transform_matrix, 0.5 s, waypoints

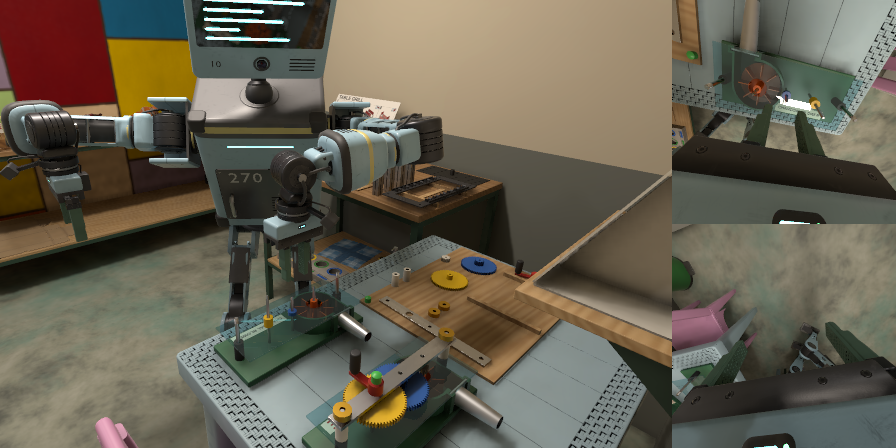R 394 -389 932, 1 0 -100, -81 -58 -1, 110. L 527 87 883, 1 0 -100, 62 -79 1, 33. Base. Camera 1263 96 1308, -91 9 -40, 9 100 2
right matrix: 0.581 -0.814 0.009 0.394 -0.814 -0.581 -0.001 -0.389 0.006 -0.007 -1.000 0.932; gripper: 0.110
left matrix: 0.785 0.619 0.006 0.527 0.619 -0.785 -0.002 0.087 0.003 0.005 -1.000 0.883; gripper: 0.033
base: 0.000 0.000 0.000

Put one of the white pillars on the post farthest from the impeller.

right matrix: 0.581 -0.814 0.009 0.393 -0.814 -0.581 -0.001 -0.388 0.006 -0.006 -1.000 0.932
left matrix: 0.758 0.652 -0.002 0.417 0.652 -0.758 0.002 0.243 0.000 -0.003 -1.000 0.860
